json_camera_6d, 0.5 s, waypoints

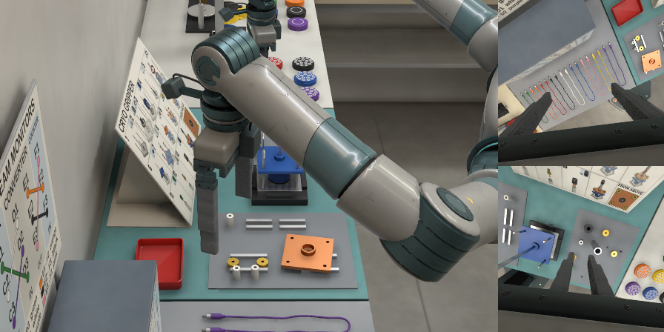R 27 -196 1989, 0 82 57, -16 -57 81, 29. L -32 74 1223, -1 82 58, 34 -54 77, 128. Base. Camera 1979, 1 -82 -58
{"right": {"position": [0.027, -0.196, 1.989], "rotation": [-0.986, 0.091, -0.137, -0.164, -0.567, 0.807], "gripper": 0.029}, "left": {"position": [-0.032, 0.074, 1.223], "rotation": [-0.941, -0.202, 0.272, 0.338, -0.542, 0.769], "gripper": 0.128}, "base": [0.000, 0.000, 0.000]}

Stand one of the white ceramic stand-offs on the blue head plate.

{"right": {"position": [0.025, -0.050, 2.091], "rotation": [-0.986, 0.086, -0.141, -0.164, -0.570, 0.805], "gripper": 0.029}, "left": {"position": [-0.032, 0.074, 1.222], "rotation": [-0.941, -0.203, 0.271, 0.339, -0.541, 0.770], "gripper": 0.128}, "base": [0.000, 0.000, 0.000]}
